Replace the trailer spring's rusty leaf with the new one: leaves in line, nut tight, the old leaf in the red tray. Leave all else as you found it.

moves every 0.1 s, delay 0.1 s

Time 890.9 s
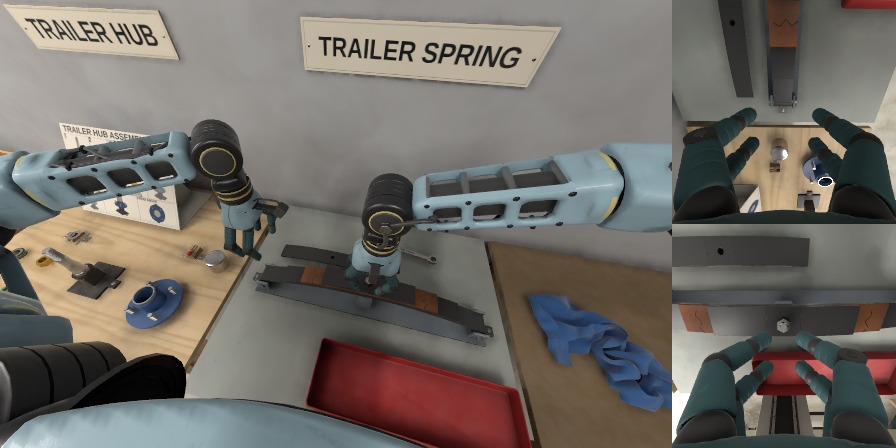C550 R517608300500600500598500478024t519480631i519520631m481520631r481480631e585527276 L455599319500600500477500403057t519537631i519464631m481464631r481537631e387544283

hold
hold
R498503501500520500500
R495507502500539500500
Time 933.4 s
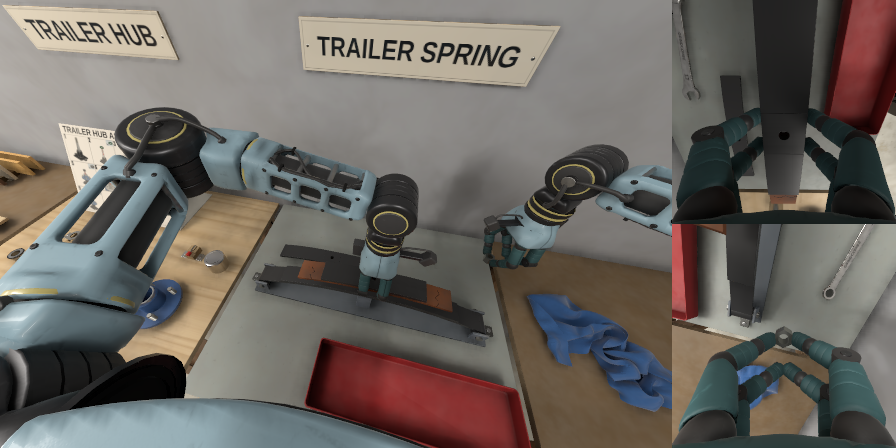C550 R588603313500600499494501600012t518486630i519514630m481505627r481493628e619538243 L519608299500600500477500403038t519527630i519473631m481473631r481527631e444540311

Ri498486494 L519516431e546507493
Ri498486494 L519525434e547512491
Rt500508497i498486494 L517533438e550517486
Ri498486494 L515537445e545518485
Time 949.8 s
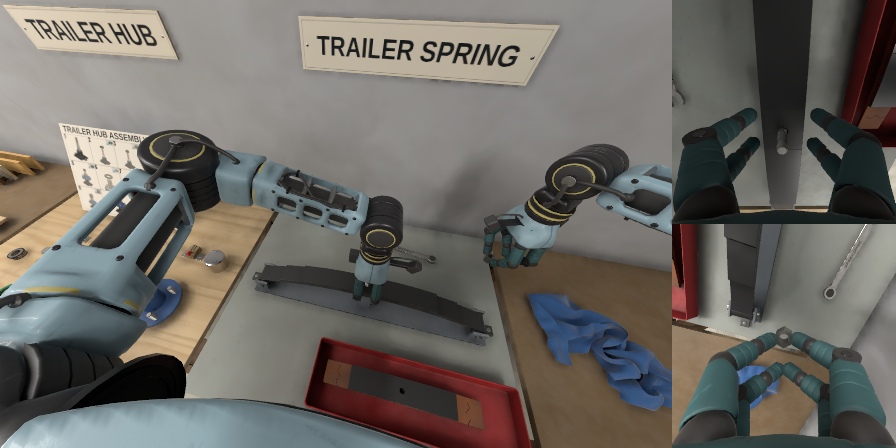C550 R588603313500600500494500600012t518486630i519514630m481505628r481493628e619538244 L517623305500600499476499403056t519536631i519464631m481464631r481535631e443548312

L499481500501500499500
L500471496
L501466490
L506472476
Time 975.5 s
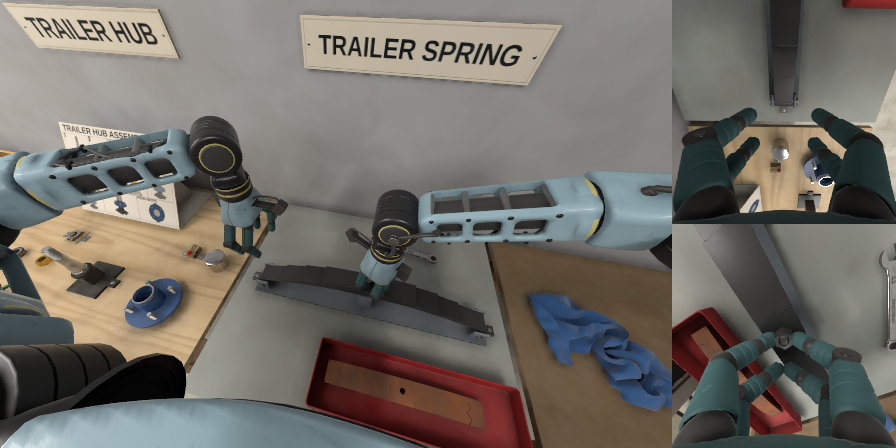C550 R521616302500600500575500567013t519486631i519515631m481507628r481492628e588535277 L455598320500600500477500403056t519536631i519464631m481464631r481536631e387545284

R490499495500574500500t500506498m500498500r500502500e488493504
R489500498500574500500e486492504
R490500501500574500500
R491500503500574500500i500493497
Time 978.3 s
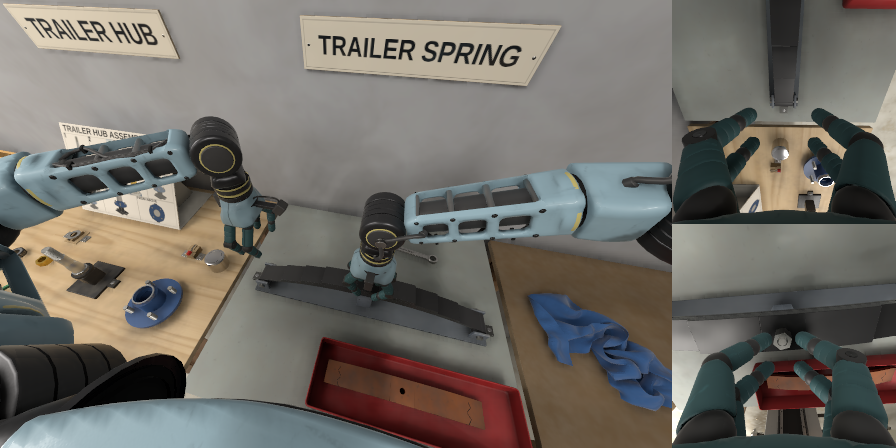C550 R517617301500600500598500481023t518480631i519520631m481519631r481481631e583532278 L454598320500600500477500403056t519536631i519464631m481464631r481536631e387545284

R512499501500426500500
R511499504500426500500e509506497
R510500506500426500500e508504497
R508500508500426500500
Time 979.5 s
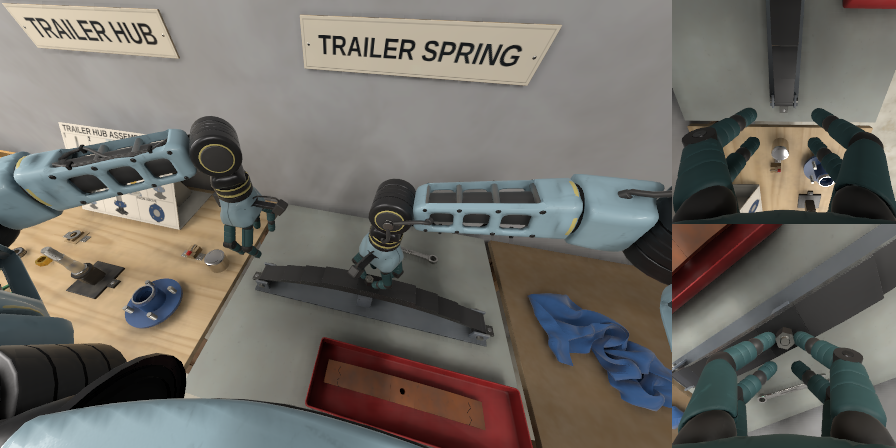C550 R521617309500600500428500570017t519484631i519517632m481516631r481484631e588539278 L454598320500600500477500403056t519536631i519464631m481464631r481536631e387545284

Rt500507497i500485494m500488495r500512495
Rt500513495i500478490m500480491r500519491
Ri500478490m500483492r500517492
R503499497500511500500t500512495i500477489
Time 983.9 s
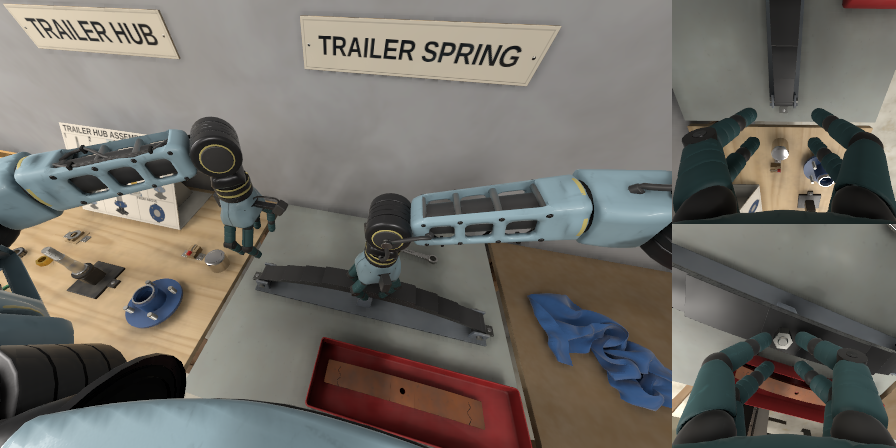C550 R519617301500600500596500526023t518480631i519519631m481520631r481481631e586534278 L454598320500600500477500403056t519536631i519464631m481464631r481536631e387545284

R510499506500426500500e508505497
R508500508500426500500e506505498
R506500509500426500500e503507500
R503500510500426500500e501507501
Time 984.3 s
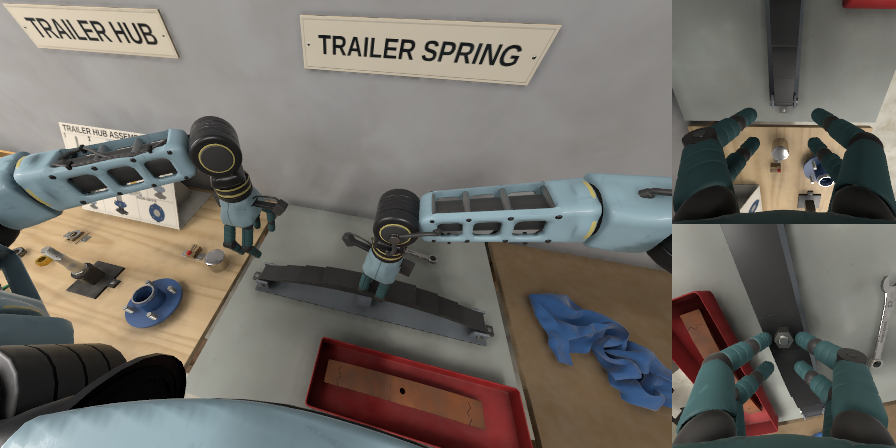C550 R522617304500600500540500592023t518480631i519519631m481520631r481481631e589536277 L454598320500600500477500403056t519536631i519464631m481464631r481536631e387545284

R500499511500426500500e499506502
R497499510500426500500t500504500i500496500m500495500r500504500
R495499509500426500500
R495500507500437500500t500504500i500496500m500495500
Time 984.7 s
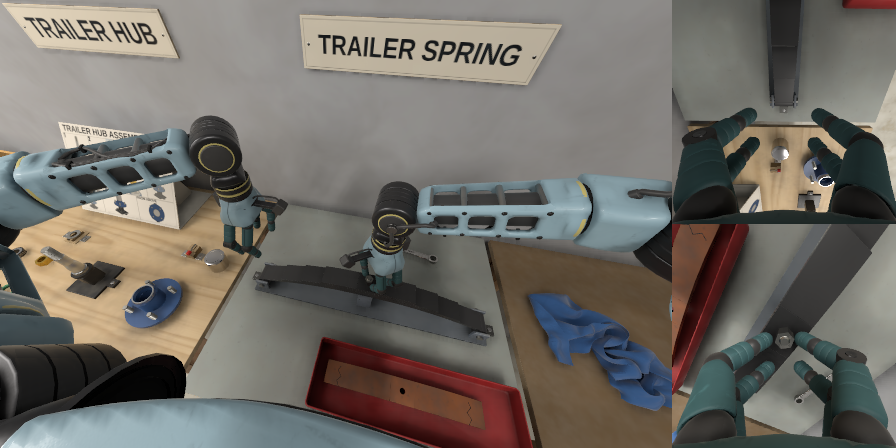C550 R522617308500600500453500588020t518482631i519518631m481518631r481482631e589538277 L454598320500600500477500403056t519536631i519464631m481464631r481536631e387545284

R497500504501461500500t501500500i500499500m500498500r500501500
R500500501501483500500t500504498i500492497m500493497r500506498
Rt500509496i500485493m500485493r500514494
Rt500513495i500478490m500480490r500520491
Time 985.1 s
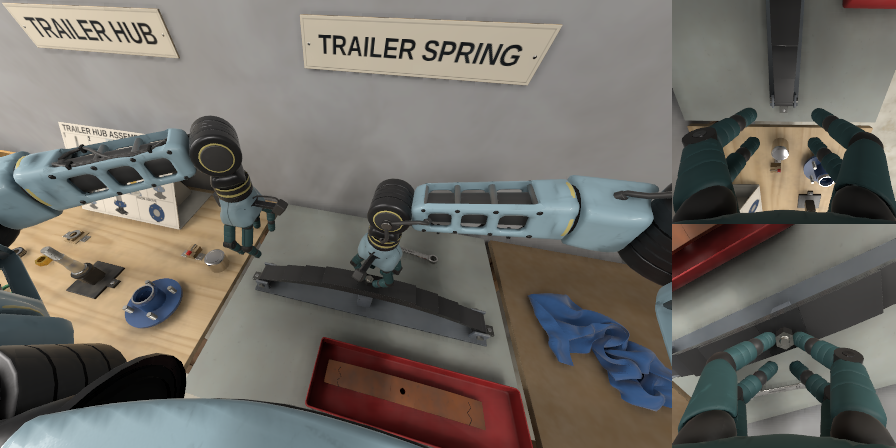C550 R521617309500600500419500558015t518485630i519516631m481512630r481487630e587540278 L454598320500600500477500403056t519536631i519464631m481464631r481536631e387545284

hold
R502499497500512500500t500511495i500478490
R505499494500535501500t500511496i500479491m500489495r500511495
R506499491500557501500t500510496i500480491m500490495r500510495e505492496
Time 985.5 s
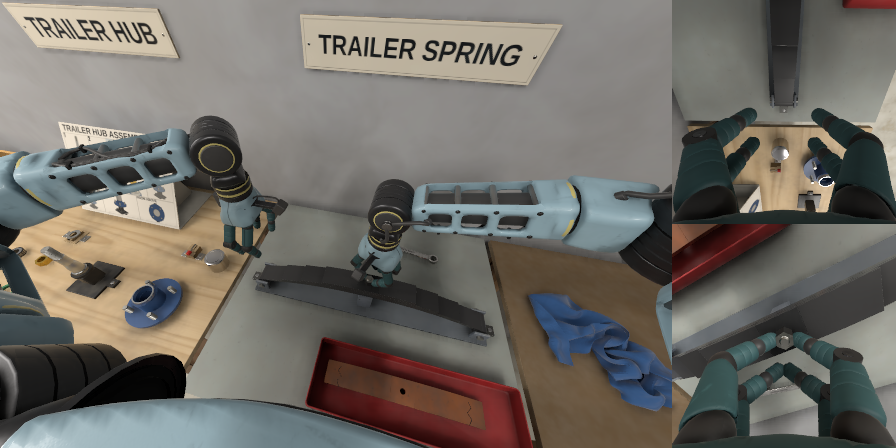C550 R521617309500600500423500564012t518487629i519515630m481505627r481494627e588540278 L455598320500600500477500403056t519536631i519464631m481464631r481536631e387545284

R506499488500569500500i500481492
R504499487500573500500m500491496r500509496
R501499487500574500500t500509497i500482493
R499499487500574500500
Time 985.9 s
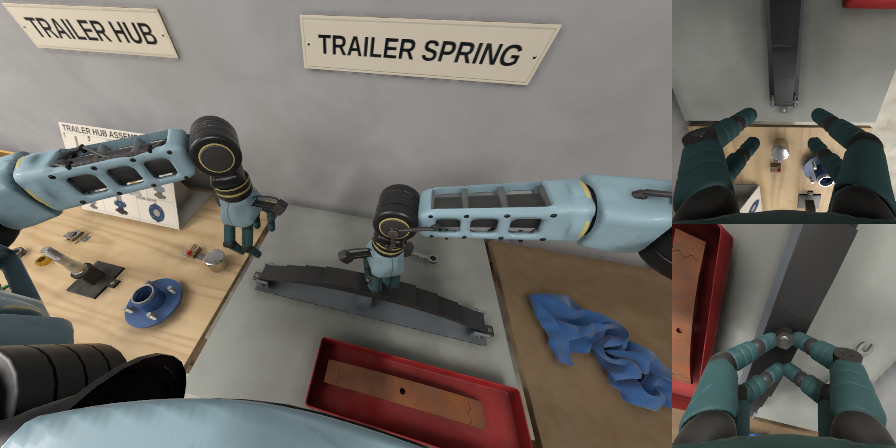C550 R522617306500600500494500600012t518487629i519515630m481505627r481494627e589538277 L454598320500600500477500403056t519536631i519464631m481464631r481536631e387545284

R497499488500574500500i500483493m500492496r500508496e497493500
R494500489500574501500t500509497i500484493m500493497r500507497e494492501
R492500491500574501500t500508497i500486494m500494497r500506497
R491500493500574500500m500495498r500505498
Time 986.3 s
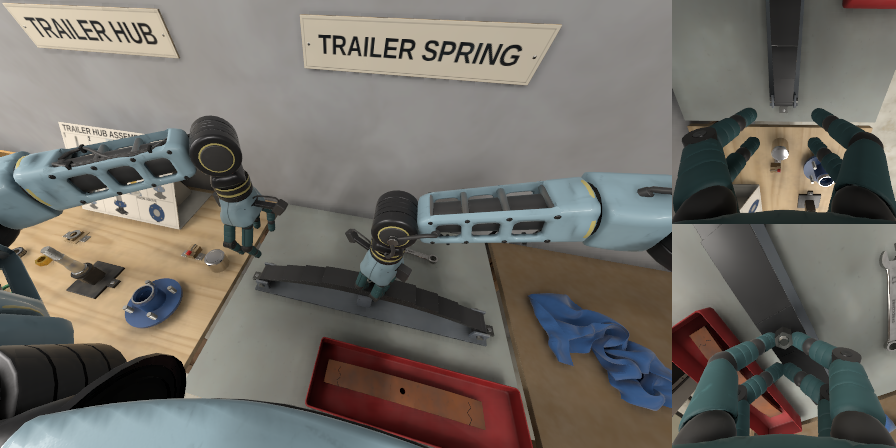C550 R521617302500600500567500575012t518486630i519514631m481505627r481493628e588535277 L454598320500600500477500403056t519536631i519464631m481464631r481536631e387545284

R490500495500574500500t500507497i500487495
R490500498500574500500i500488495m500496498r500504498
R490500501500574500500e487493504
R491500503500574500500t500508497m500495498r500505498
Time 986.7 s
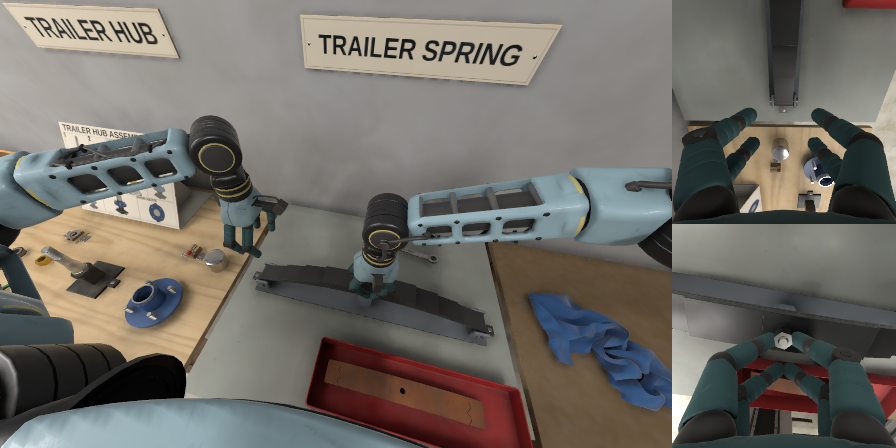C550 R517617301500600500599500483012t518485630i519514630m481505628r481493628e585534278 L455598320500600500477500403056t519536631i519464631m481464631r481536631e388545284

R492499506500574500500t500509497i500487495m500494497r500506497
R494500507500574500500t500510497i500486494m500493497r500507497
R496500509500574500500
R498500510501574500500t501509497m500494497e489492501
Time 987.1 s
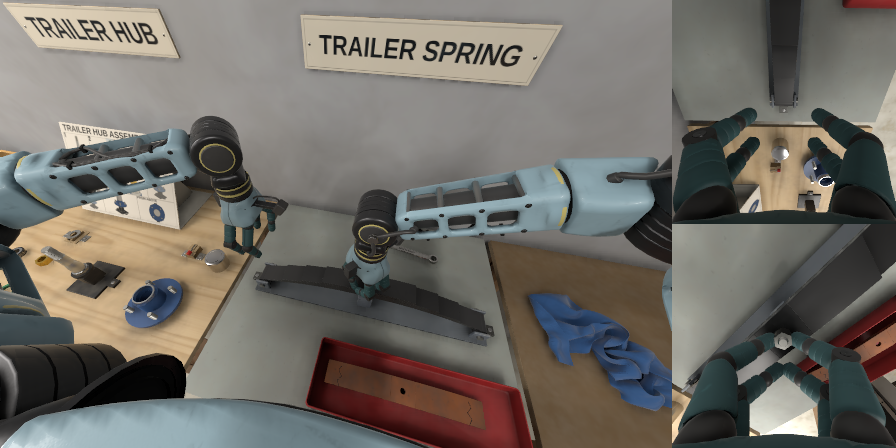C550 R514617303500600499548499413012t518485630i519514630m481505628r481493628e581531279 L455598320500600500477500403056t519536631i519464631m481464631r481536631e388545284

R501500511501575500500i500488495r500506497e490490500
R504500510500575500500e492489499
R507499509500574500500t500508497i499489495m500496498r500505498
R509500508500574500500
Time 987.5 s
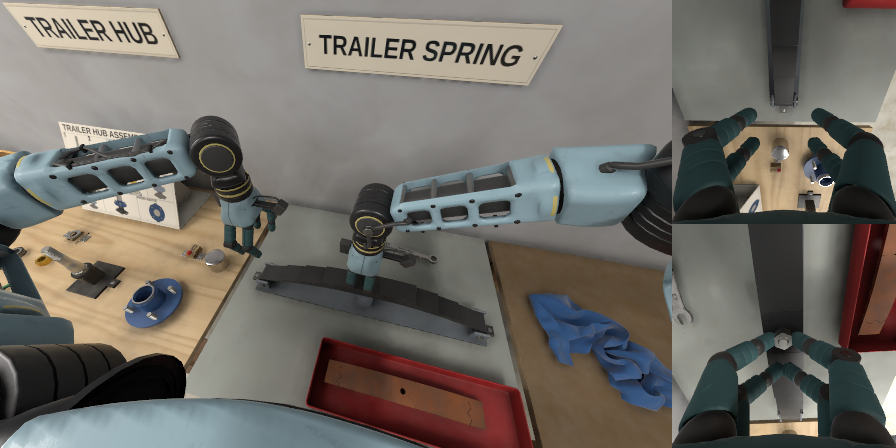C550 R513617307500600500472500404012t519486630i519514630m481505628r481493628e577528279 L455598320500600500477500403056t519536631i519464631m481464631r481536631e388545284

R511500506500574500500r500504498
R509499503500552500500t500504499i500493498m500498499r500502499
R502499498500505500500t501500500i500499500m500499500r500501500
R496500494500460500500t500497500i500501500m500502500r500498500
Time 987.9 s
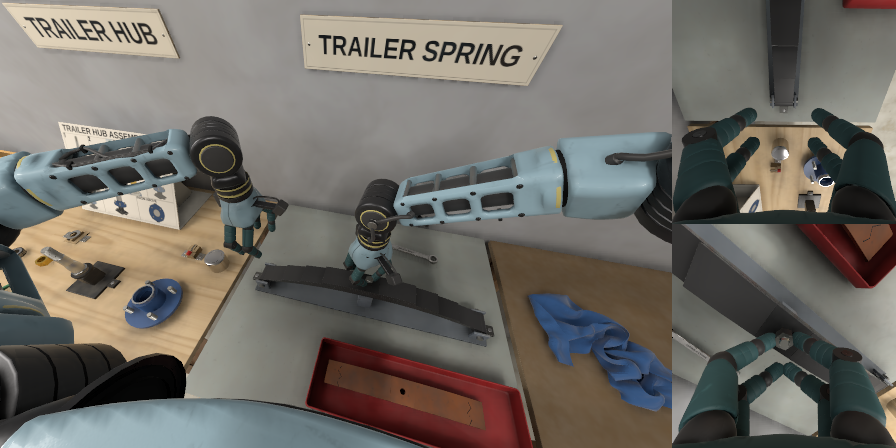C550 R516617310500600500408500460013t518486630i519515631m481506628r481493628e576525278 L455598320500600500477500403056t519536631i519464631m481464631r481536631e388545284

R493500491500434500500t500495500i500503499m500504500r500496500
R494500490500427500500
R496499488500426500500i500502500
R498500487500426500500t500500501m500506501r500496501
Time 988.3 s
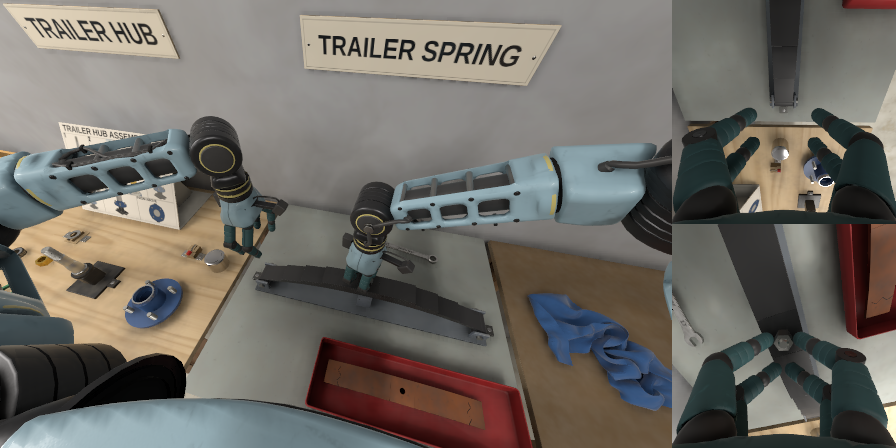C550 R514617307500600500460500409020t518481630i519518630m481509628r481489628e576528279 L455598320500600500477500403056t519536631i519464631m481464631r481536631e387545284

R501500487500426500500t500500501i500501501m500508502r500494502e506506500
R503500488500426500500i500501500m500508502r500493502
R506499489500426500500t500499500i500501500m500506502r500494502
R508499490500426500500m500504501
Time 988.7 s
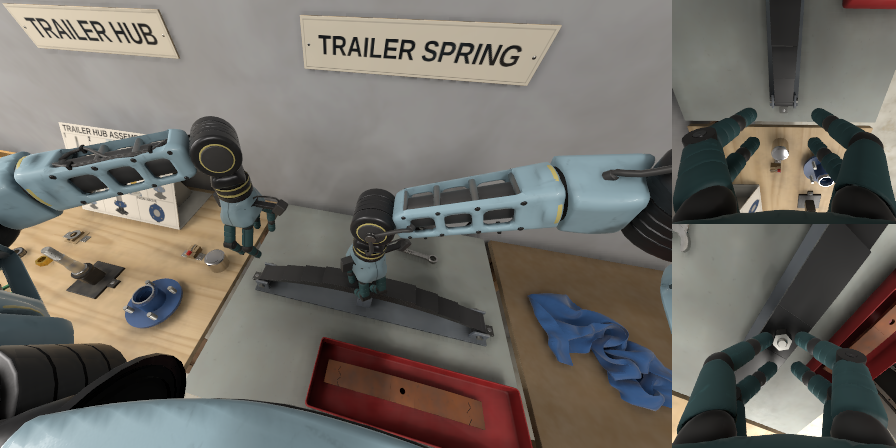C550 R514617303500600500547500412022t518481631i519519631m481516630r481483630e579531279 L455598320500600500477500403056t519536631i519464631m481464631r481536631e387545284

R510499491500427501500m500503501
R511500494500427500500
R513500496500426500500r500499500e513506496
R512500499500426500500e511505496
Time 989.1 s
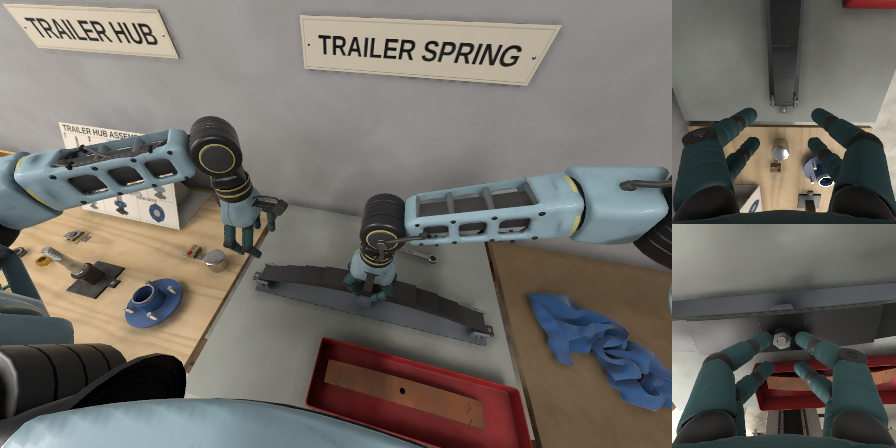C550 R517617301500600500598500481023t518480631i519520631m481519631r481481631e584533278 L454598320500600500477500403056t519536631i519464631m481464631r481536631e387545284

R512500501500426500500e511505496
R511500504500426500500e509507497
R510499507500426500500e508508498
R508499508500426500500e505507499
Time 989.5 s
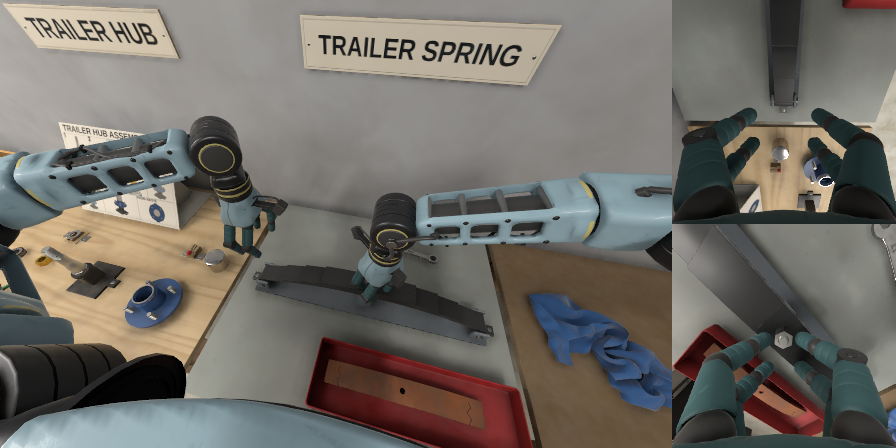C550 R521617302500600500575500566023t518480631i519520631m481520631r481480631e588535277 L454598320500600500477500403056t519536631i519464631m481464631r481536631e387545284

R506499509500426500500e503507500
R503500510500426500500e501507501
R500500511500426500500e497507503
R497500510500426500500t500505500i500496500m500496500r500504500
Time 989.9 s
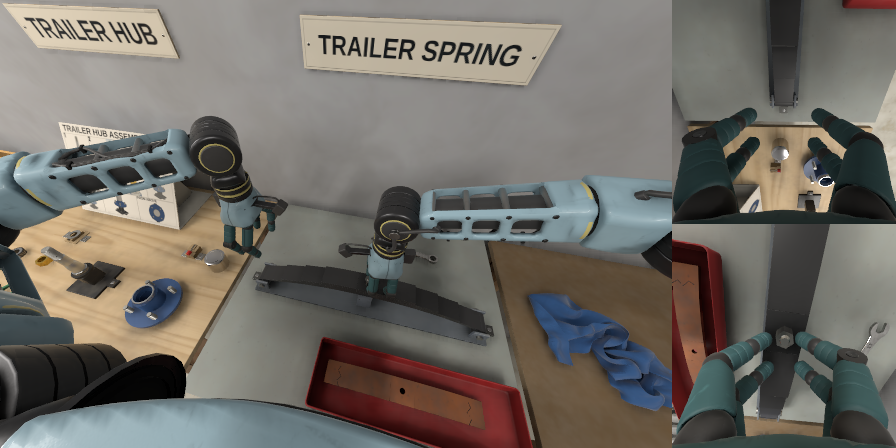C550 R522617306500600500496500600023t518480631i519520631m481520631r481480631e589537277 L454598320500600500477500403056t519536631i519464631m481464631r481536631e387545284

R495500509500426500500
R495500507500438500500t500505500i500496500m500496500r500504500
R497499504501461500500t501500500i500499500m500499500r500501500
Rt500505498i500492497m500493497r500507497
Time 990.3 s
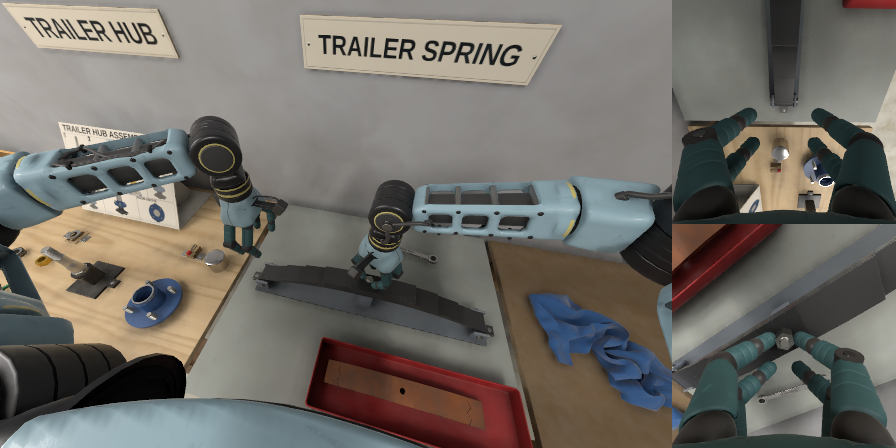C550 R521617309500600500424500565016t518485631i519517631m481516631r481484631e588540278 L454598320500600500477500403056t519536631i519464631m481464631r481536631e387545284

Rt500510496i500484494m500485494r500515494
Rt500513494i500479490m500481491r500519491
Rt500511495i500480491m500486493r500514493
R502499497500511500500t500511496i500481492m500491496r500509496
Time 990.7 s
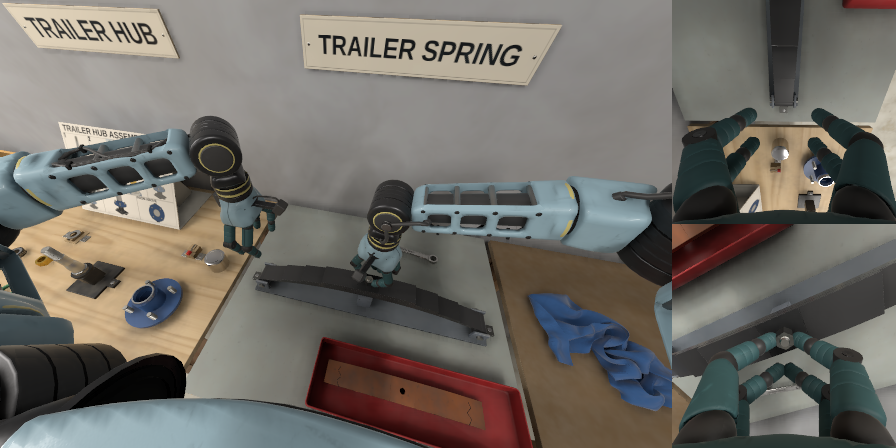C550 R521617309500600500419500558012t518487630i519515630m481506627r481494627e587541278 L454598320500600500477500403056t519536631i519464631m481464631r481536631e387545284

R505499494500535500500m500492497r500508497
R506499491500557501500t500510496i500482493r500507497e506494496
R506499488500569501500i500483493m500493497r500506497e505492496
R504499487500573501500t500509497i500485494m500494498r500505498e502491497
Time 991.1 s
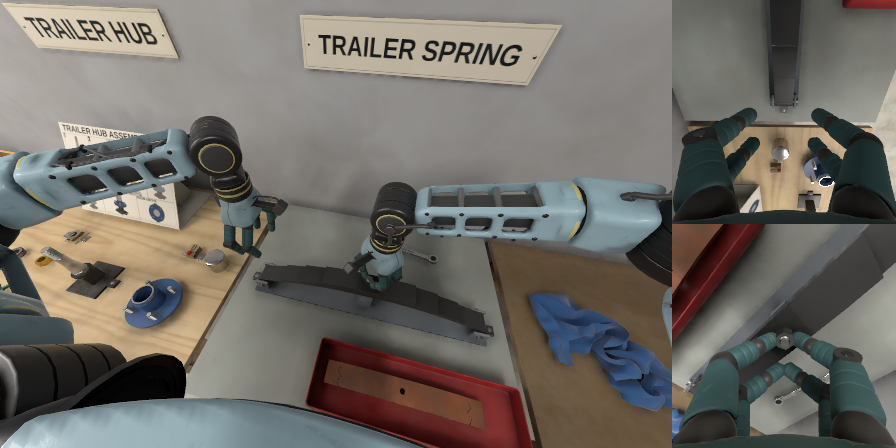C550 R522617308500600501452500588012t518487630i519515631m481506627r481494627e588540278 L454598320500600500477500403056t519536631i519464631m481464631r481536631e387545284

R502499487500574500500t500508497i500486494m500495498r500504498
R499499487500574500500t500507498i500486495m500496499r500504499
R497499488500574500500i500487495m500497499r500503499
R494500490500574500500t500506498i500488496m500498499r500502499
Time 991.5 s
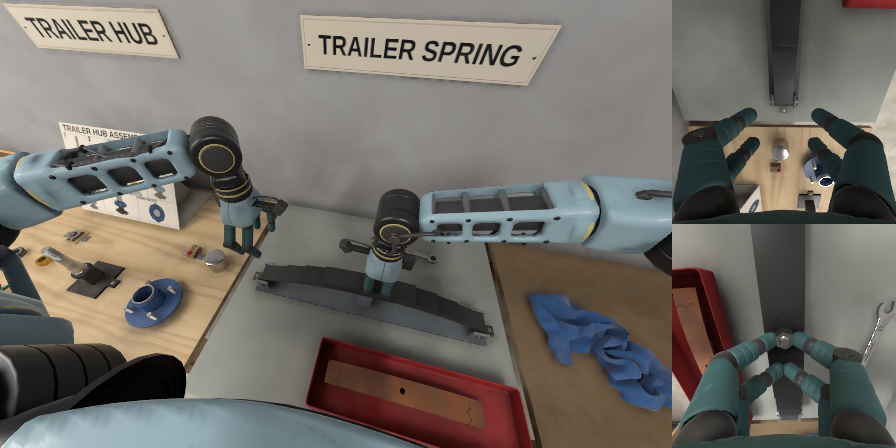C550 R522617304500600501538499592012t518487630i519515631m481506628r481493628e589537277 L454598320500600500477500403056t519536631i519464631m481464631r481536631e387545284

R493500491500574500500i500490496m500499499r500501499e491494503
R491500493500574501500t500506498i500491497r500501500e490492503
R490500495500574501500t500505498i500492497m500501500r500500501
R490500498500574500500
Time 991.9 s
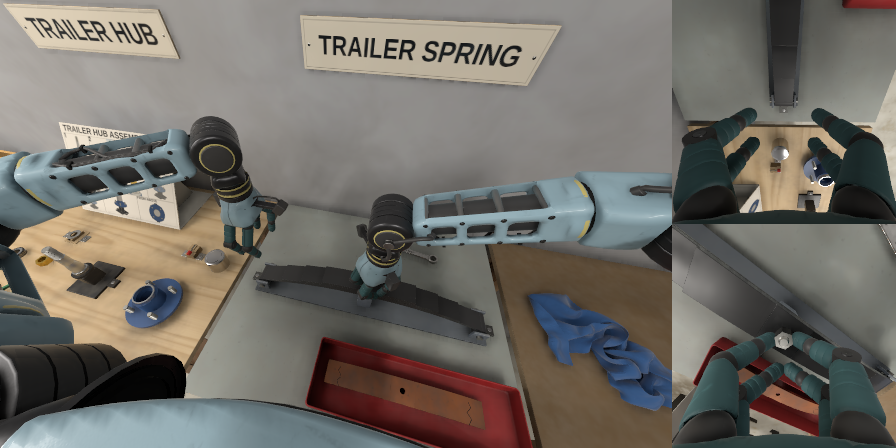C550 R519618301500600500596500528013t518486631i519515631m481507628r481493628e587535278 L455598320500600500477500403056t519536631i519464631m481464631r481536631e387545284

R490500501500574500500
R491500503500574500500m500499500r500501499
R492500506500575500500e487493503
R494500507500574500500t500507498m500498499
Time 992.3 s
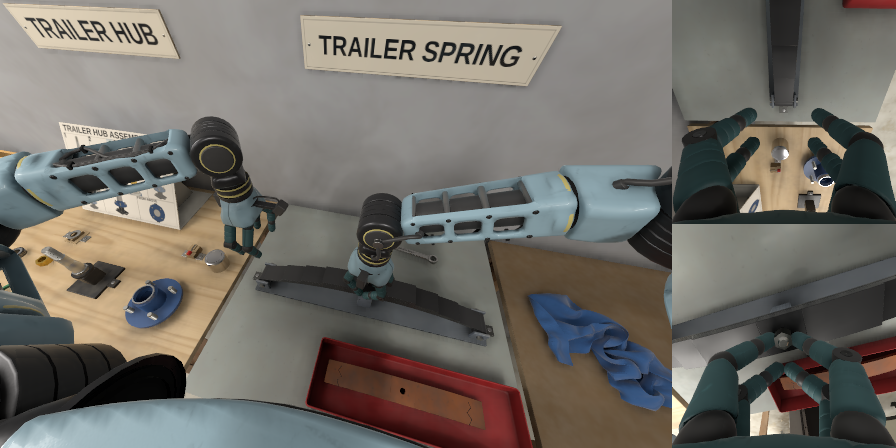C550 R515618302500600500582500442013t518485631i519514631m481508628r481493628e583533279 L455598320500600500477500403056t519536631i519464631m481464631r481536631e388545284

R496499509500574500500i499491497r500502499
R498499510500574500500t501508497i499491497m500497499
R501500510500575500500i499491497
R504500510500575500500i499491496
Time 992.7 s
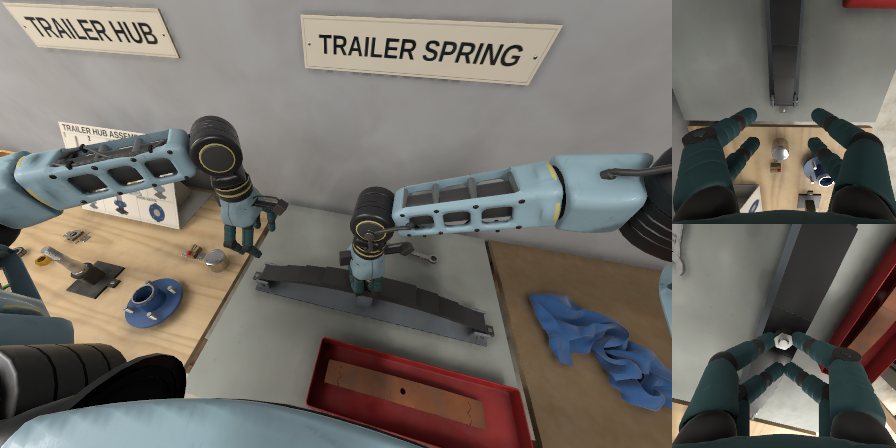C550 R513617305500600499506499400013t518486631i519514631m481507628r481493628e579531279 L455598320500600500477500403056t519536631i519464631m481464631r481536631e388545284

R506500509500574500500m500498499e493490499
R509499507500574500500
R511499506500574500500
R509499503500557500500t500504499i500495499m500499500r500501500
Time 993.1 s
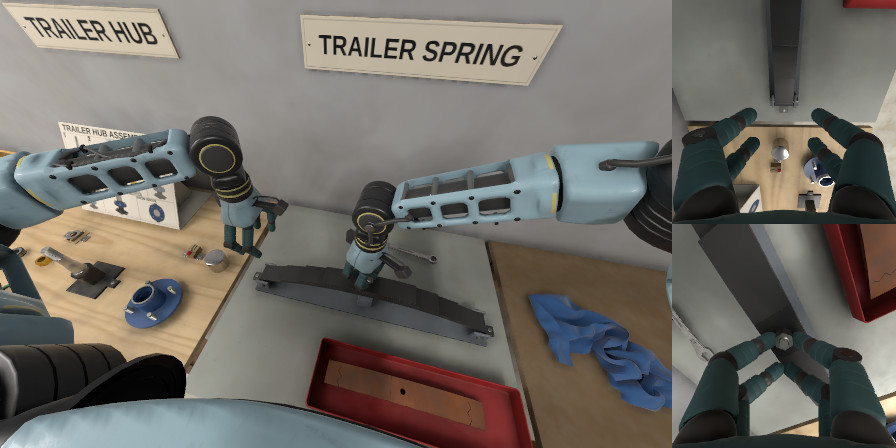C550 R514618308500600500433499426013t519486630i519515630m481506628r481493628e576527279 L455598320500600500477500403056t519536631i519464631m481464631r481536631e388545284

R504499500500521500500t500501500i500499500m500500501r500501500
R499499497500486500500t500498500i500501500m500502500r500498500
R496500495500467500500t500496500i500503500m500504500r500496500
R495500495500461500500t500496500i500503500m500504500r500496500
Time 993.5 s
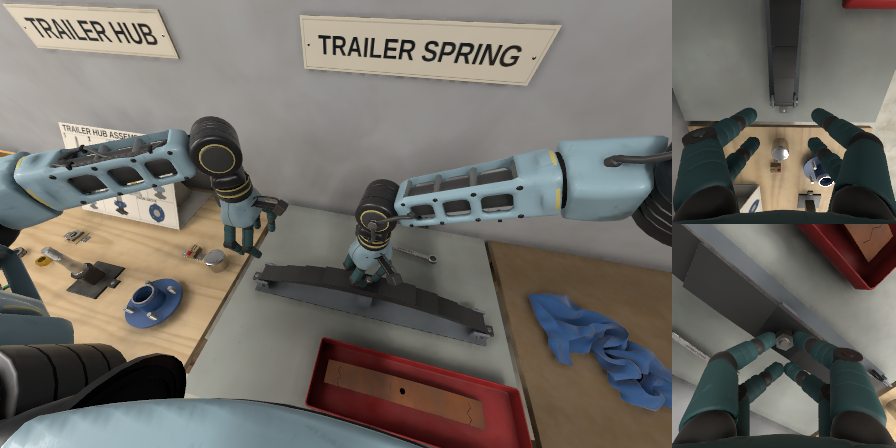C550 R516618309500600500412499452016t519485631i519517631m481508628r481492628e576526279 L455598320500600500477500403056t519536631i519464631m481464631r481536631e387545284

R496500495500460500500
R496499494501460500500m500507501r500494501
R497499494501461500500t500499500i500501500m500507502r500493502
R498500493500461500500t500504500i500495500m500502502r500499502
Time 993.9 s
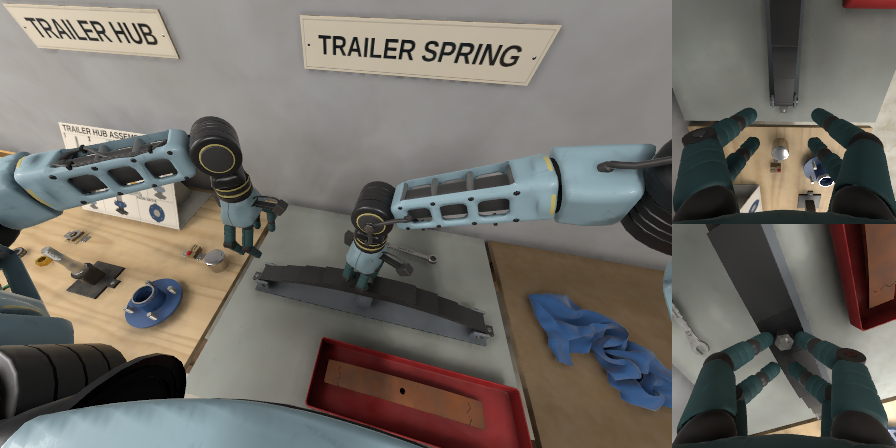C550 R514618308500600500445500416022t519481631i519519631m481513629r481487629e577528279 L454598320500600500477500403056t519536631i519464631m481464631r481536631e387545284

R499500493500461500500m500499502r500501502
R499500493500467500500t500504500i500495500
R500500495500479500500t500502499i500496498m500498499r500502499
Rt500507497i500489495m500490496r500510496
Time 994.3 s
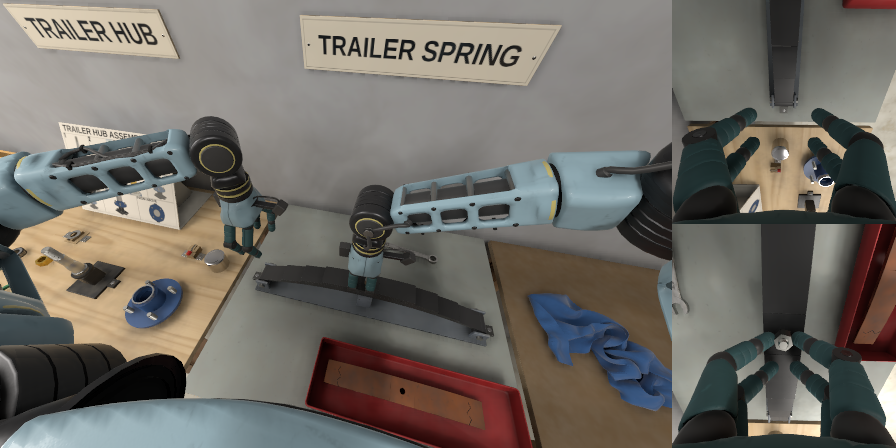C550 R513618306500600500486500401015t519484631i519515631m481514631r481486631e577530280 L454598320500600500477500403056t519536631i519464631m481464631r481536631e387545284

Rt500511495i500482492m500484492r500516492
Ri500484492
Rt500512496i500483493m500490496
R501499500500507500500t500517493i500476488m500484492r500516492
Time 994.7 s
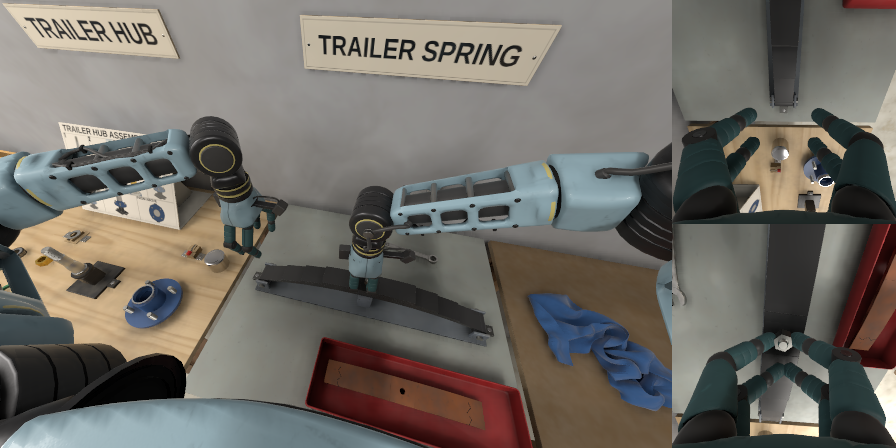C550 R513618306500600500491500400012t519485630i519513630m481506627r481494627e578531280 L454598320500600500477500403056t519536631i519464631m481464631r481536631e387545284

R501499502500521500500t500522489i500469481m500477485r500523485
R502499504500534500500t500522489i500468481m500477485e495493499
R503499505501541500500i500467480m500476484r500524484e495492499
R504499505501543500500r500523485e496493499
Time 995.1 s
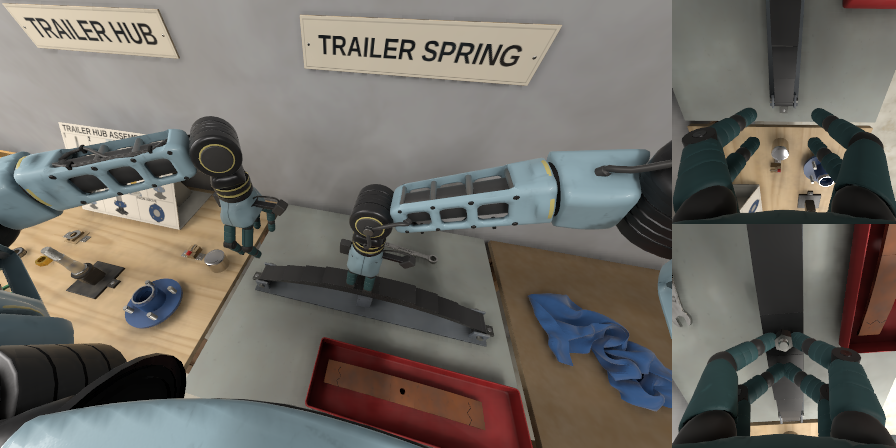C550 R513618307500600499465499406011t518486630i519513630m481505627r481495627e577530280 L454598320500600500477500403056t519536631i519464631m481464631r481536631e387545284

R504499505500543500500t501522489e497494499
R506499504500544500500e498494498
R506499503500544500500
R507499503500544500500
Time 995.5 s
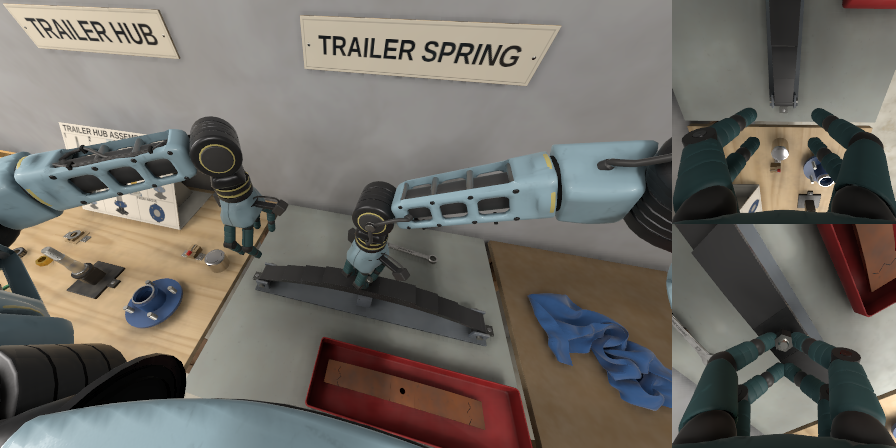C550 R515618309500600500422500437011t519486630i519513630m481505627r481495627e576527279 L454598320500600500477500403056t519536631i519464631m481464631r481536631e387545284

R507499502500543500500
R507499501500537500500
R505499500500523500500
hold
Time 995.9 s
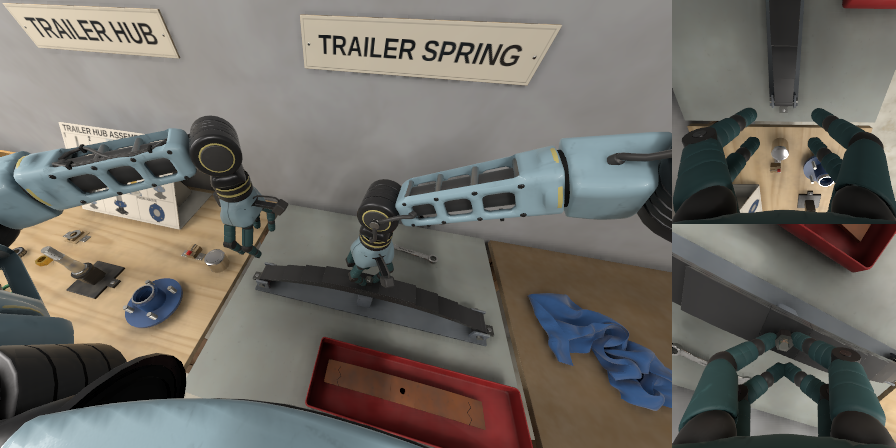C550 R517618310499600500402499481011t518486630i519514630m481505627r481495627e576525278 L455598320500600500477500403056t519536631i519464631m481464631r481536631e387545284

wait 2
Rt501518492i500472485m500481488r500519488
Rt500507497i500489495m500492496r500508496
Rt500499500i500501500m500501500r500499500
Rt500497500i500503500m500503500r500497500
Rt500495500i500504500m500504500r500495500
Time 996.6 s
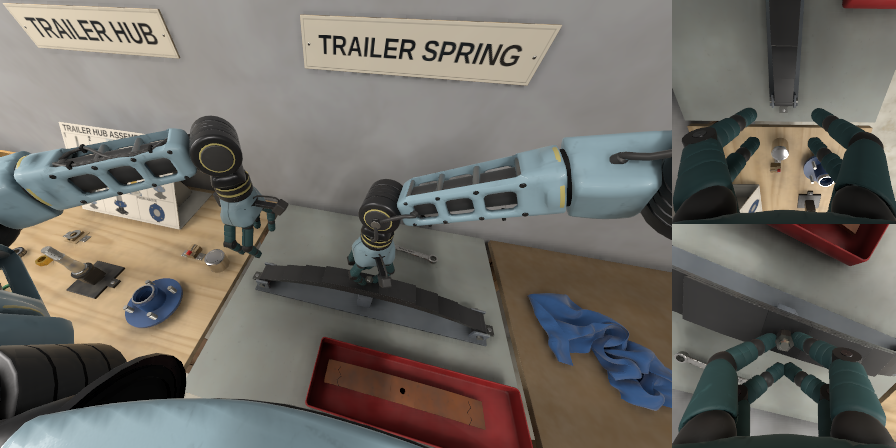C550 R517618310499600500401499485014t518486630i519515631m481506628r481494628e576524278 L455598320500600500477500403056t519536631i519464631m481464631r481536631e387545284

Rm500504500
Rt500499500
Rt501500500i500501500m500506501r500495501
R500498499t501499501i500502500m500507502r500493502
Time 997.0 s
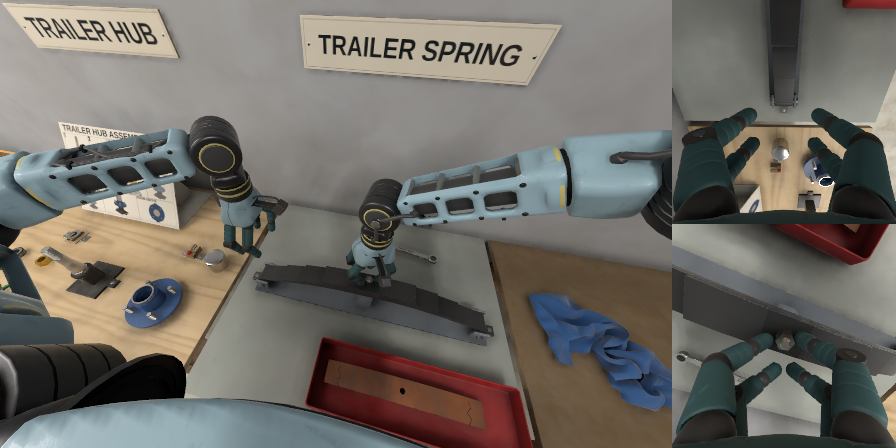C550 R517618310499600500401499485022t518481630i519519631m481510628r481489628e576524278 L455598320500600500477500403056t519536631i519464631m481464631r481536631e387545284

R500490499501500499500m500508503r500492503
R500481499t500498501m500506502
R501477499m500505501r500496501
R501478499m500503501r500497501
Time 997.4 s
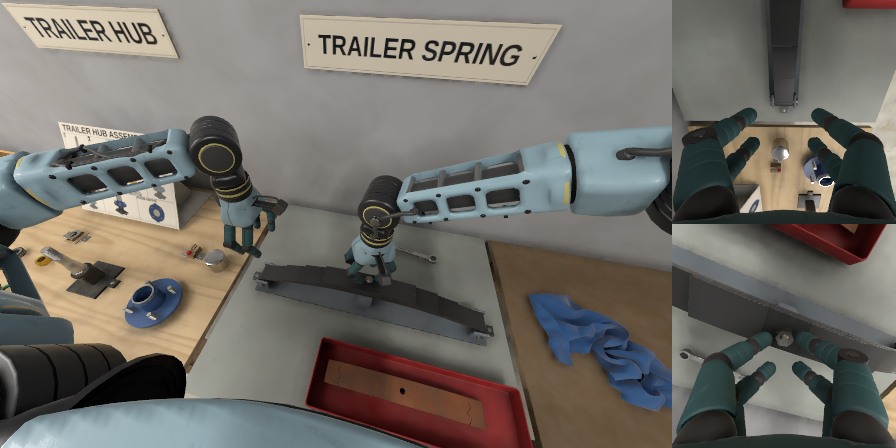C550 R517616310500600500401500485024t519480631i519520631m481517630r481483630e576523277 L454598320500600500477500403056t519536631i519464631m481464631r481536631e387545284

R501485499
hold
hold
hold
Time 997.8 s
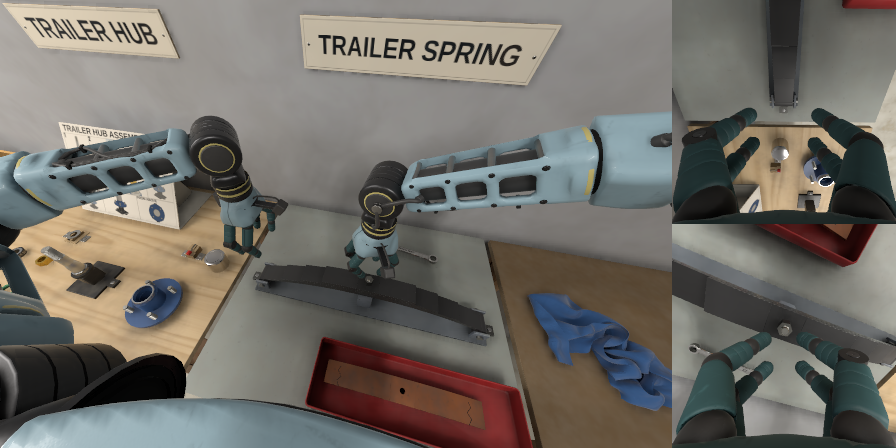C550 R517609310500600500401500485025t518479631i519521631m481521631r481480631e577520276 L454598320500600500477500403056t519536631i519464631m481464631r481536631e387545284

hold
Rt500494502i500506502m500506502r500494502
Rt500480504i500520504m500520504r500480504
Rt500468502i500535502m500534502r500466502
Rt500466499i500538499m500538498r500464499
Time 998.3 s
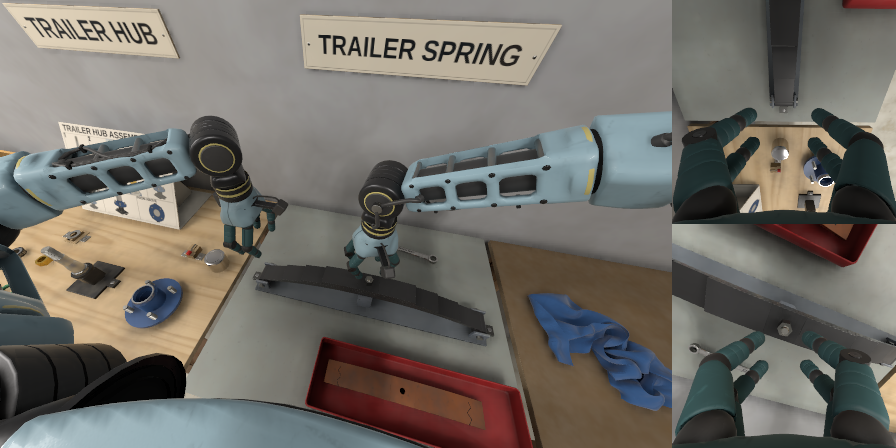C550 R517609310500600500401500485048t518467634i519531634m481531634r481469634e577520276 L454598320500600500477500403056t519536631i519464631m481464631r481536631e387545284

Rt500473496i500529496m500529496r500471496
hold
Ri500507498
hold
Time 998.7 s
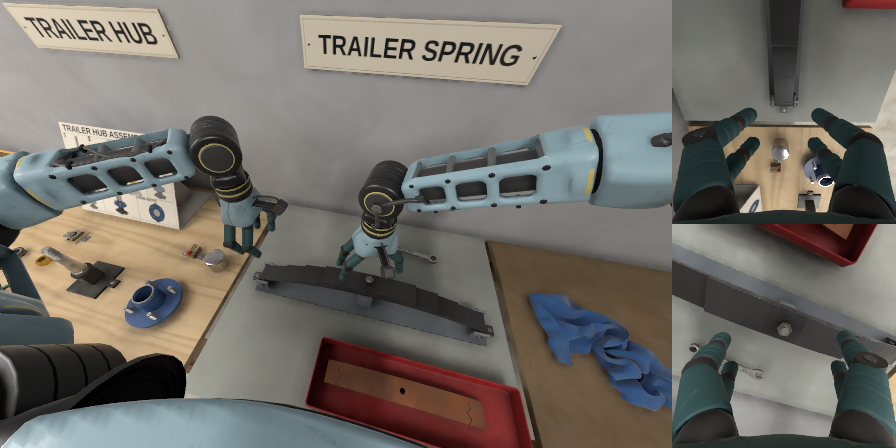C550 R517609310500600500401500485111t518436632i519563632m481563632r481438632e577520276 L454598320500600500477500403056t519536631i519464631m481464631r481536631e387545284

R501499499500498500500t500504500i500496500m500496500r500505500
R504499502500485500500t500512500i500488500m500488500r500512500
R508499506500468500500t500512500r500512500
R513499510500451500500t500511500i500489500m500489500r500511500
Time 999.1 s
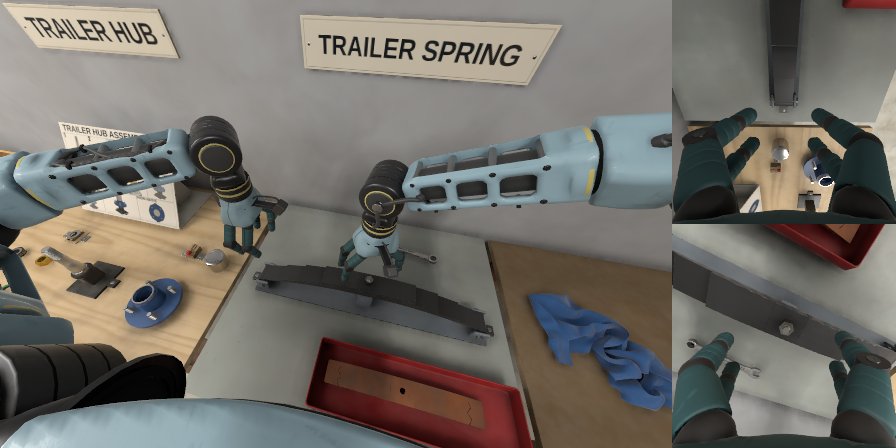C550 R518609311500600500403501476100t518442631i519559632m481558632r481442631e577520276 L455598320500600500477500403056t519536631i519464631m481464631r481536631e387545284

R515499513500440500500t500511500i500490500m500490500r500511500
R516500514500435500500t500511495i500489498m500489498r500511495
R516500514500433500500t500511489i500489493m500489493r500511490
R517500514500433500500t500517482i500488487m500488487r500516484
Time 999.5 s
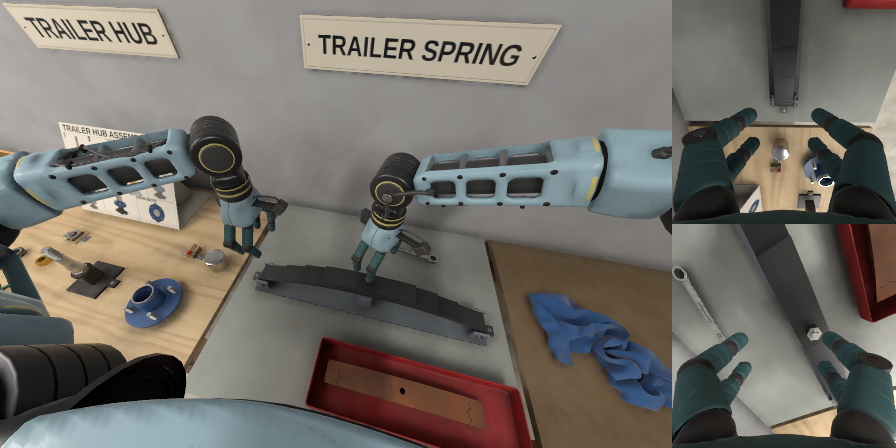C550 R522609316500600500443500418073t518457629i519546631m481546631r481456629e582526276 L454598320500600500477500403056t519536631i519464631m481464631r481536631e387545284

R517500514500433500500t500514485i500484483m500484483r500515484e509513501
R517502515500433500500t500511489i500487485m500487485r500512487e507512501
R517503515501433500500t500504496i500490489m500490489r500505494
R517504515501433500500t500502498i500496496m500497496r500503497
